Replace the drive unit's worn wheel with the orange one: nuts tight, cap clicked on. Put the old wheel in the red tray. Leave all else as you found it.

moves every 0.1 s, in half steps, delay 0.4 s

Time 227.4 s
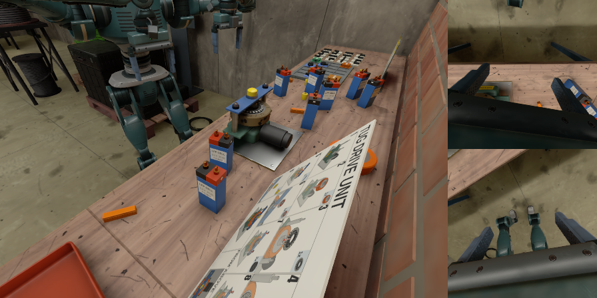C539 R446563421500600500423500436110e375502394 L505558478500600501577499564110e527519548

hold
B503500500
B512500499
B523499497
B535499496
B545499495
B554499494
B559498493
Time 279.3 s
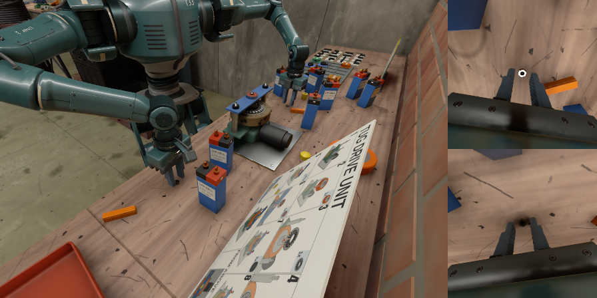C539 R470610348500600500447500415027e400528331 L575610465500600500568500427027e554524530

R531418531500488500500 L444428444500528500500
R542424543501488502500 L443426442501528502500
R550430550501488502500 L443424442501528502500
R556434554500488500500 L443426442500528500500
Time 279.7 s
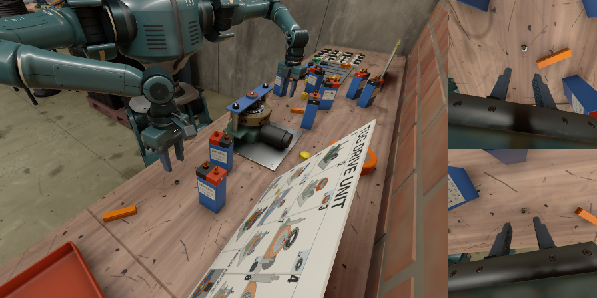C539 R471594349500600500451500413038e398520331 L567595458500600500560500420038e554523530

R558438557500488500500 L442434443500528500500
R559442559502488499500e574462519 L442442443501528502500
R563454561502488499500 L449460448501524502500e534484416
R567468564500488500500 L460480456500520500500e525484432
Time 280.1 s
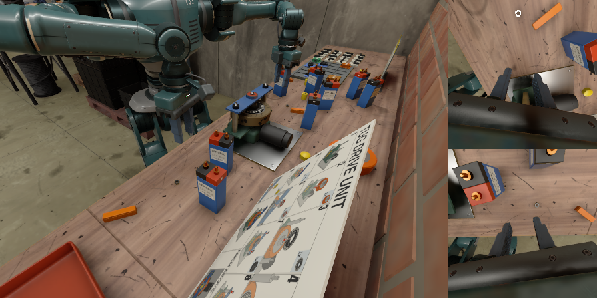C539 R479577357500600500460500409038e408512332 L555579445500600500542500409038e562524520

R569486569500488500500 L471498468498514501500
R568500568500488500500 L481510481499510503500
R559512559502490499500 L491508491
R549518548501492497500
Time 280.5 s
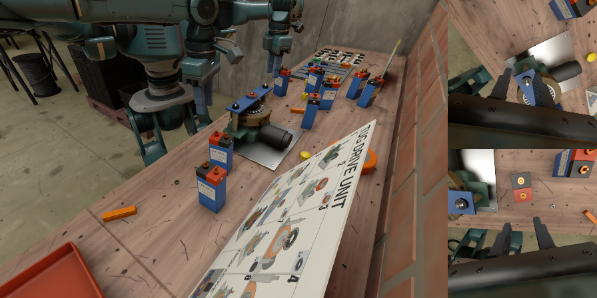C539 R492564370500600500468500405038e424504335 L543566433500600501523500403038e571523502

R533518532499494498500
R519514519
R509508509502498499500
hold
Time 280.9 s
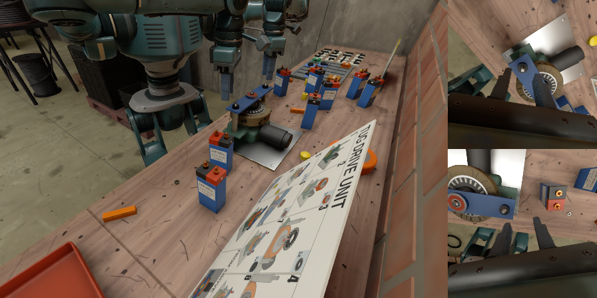C539 R506564385499600500476500403038e442503343 L539567428500600500515500401038e573522495

hold
hold
R498508501 L500508500
R498516501 L500516500
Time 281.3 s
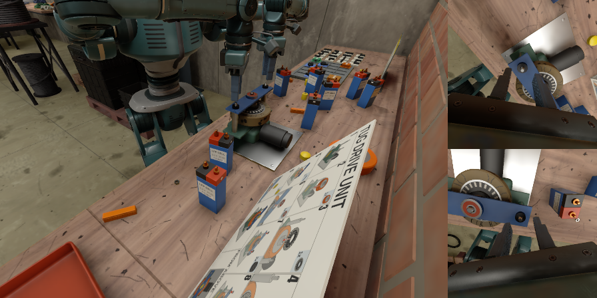C539 R511567390500600500479500402038e449505346 L539567428500600500515500401038e573522495

R499524503498500501500 L500524500
R502530504 L500530500
R500530504 L503532501
R499526503 L503526501499500498500
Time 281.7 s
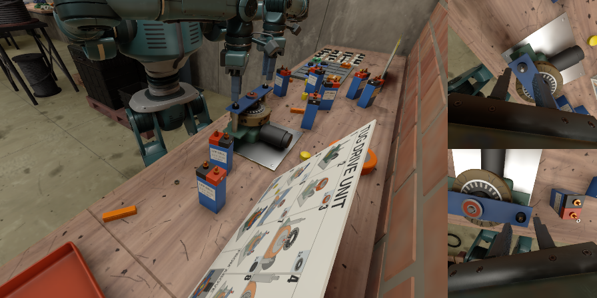C539 R511567390500600500480500402038e448506346 L539567428500600500515500401038e573522495

R500518500 L500518500
R500510500 L500510500
hold
hold
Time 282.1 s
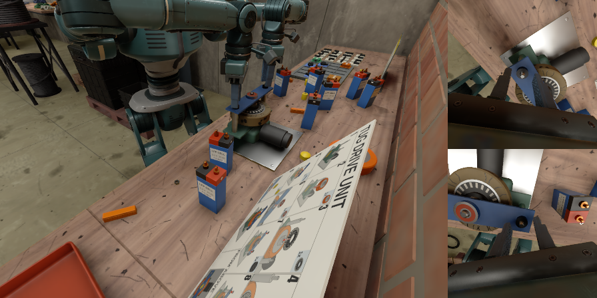C539 R511573391500600500480500402038e450508346 L539573429500600500515500401038e573524496

R500500500500500500462 L499500498500500500462
hold
L500500500
hold
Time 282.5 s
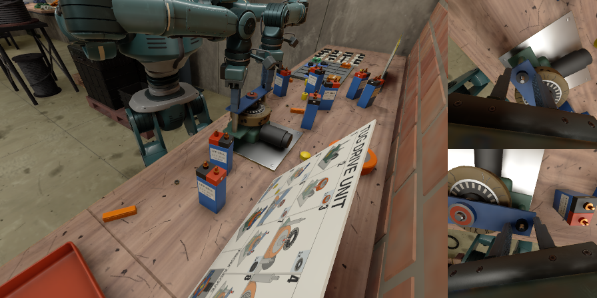C539 R511576391500600500480500402038e450510346 L539576429500600500515500401038e573525496

hold
hold
hold
hold
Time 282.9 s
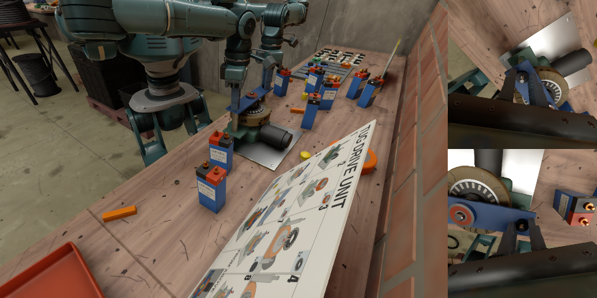C539 R511576391500600500480500402020e450510346 L539576428500600500515500401021e573525496

R500496500 L500496500
R500492500 L500492500
R500486500 L500486500
R500480500e496482502 L500480500
R500472500 L500472500
R499470498 L501470502
